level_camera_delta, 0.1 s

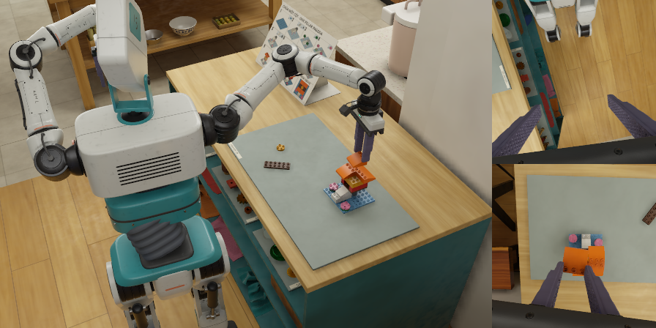R 329 1125 1299, 0 100 0, -31 0 95, 40. L -441 994 1559, 0 100 0, -95 0 -32, 128. Base. Camera 2165, -2 67 75, 100 3 0

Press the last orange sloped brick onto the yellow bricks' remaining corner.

R500499514500487500490 L500500500 B500500500
